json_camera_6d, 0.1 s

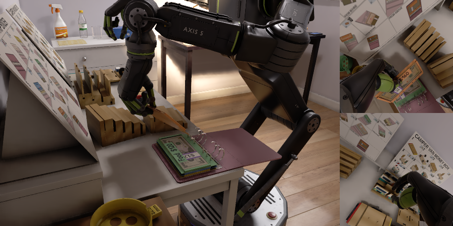R -191 -284 1053, 0 91 41, -92 16 -35, 12, tips 15 34 124, 23 60 126, 6 61 125, -10 40 66, -21 39 59. L -48 -17 701, 49 63 59, 79 -62 1, 0, tips 18 -42 124, 21 -59 127, 5 -55 125, -10 -40 66, -22 -39 59. Base. Camera 418, 0 -91 -41
{"right": {"position": [-0.191, -0.284, 1.053], "rotation": [0.388, 0.377, -0.841, -0.922, 0.158, -0.354], "gripper": 0.012, "thumb": [0.015, 0.034, 0.124], "index": [0.023, 0.060, 0.126], "middle": [0.006, 0.061, 0.125], "ring": [-0.010, 0.040, 0.066], "little": [-0.021, 0.039, 0.059]}, "left": {"position": [-0.048, -0.017, 0.701], "rotation": [-0.371, -0.465, 0.804, 0.786, -0.618, 0.006], "gripper": 0.000, "thumb": [0.018, -0.042, 0.124], "index": [0.021, -0.059, 0.127], "middle": [0.005, -0.055, 0.125], "ring": [-0.010, -0.040, 0.066], "little": [-0.022, -0.039, 0.059]}, "base": [0.000, 0.000, 0.000]}

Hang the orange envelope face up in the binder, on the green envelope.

{"right": {"position": [-0.191, -0.284, 1.053], "rotation": [0.388, 0.376, -0.841, -0.922, 0.159, -0.354], "gripper": 0.012, "thumb": [0.015, 0.034, 0.124], "index": [0.023, 0.060, 0.126], "middle": [0.006, 0.061, 0.125], "ring": [-0.010, 0.040, 0.066], "little": [-0.021, 0.039, 0.059]}, "left": {"position": [-0.036, 0.000, 0.695], "rotation": [-0.351, -0.492, 0.797, 0.721, -0.685, -0.105], "gripper": 0.000, "thumb": [0.018, -0.058, 0.117], "index": [0.020, -0.049, 0.124], "middle": [0.005, -0.047, 0.121], "ring": [-0.010, -0.040, 0.066], "little": [-0.021, -0.039, 0.060]}, "base": [0.000, 0.000, 0.000]}
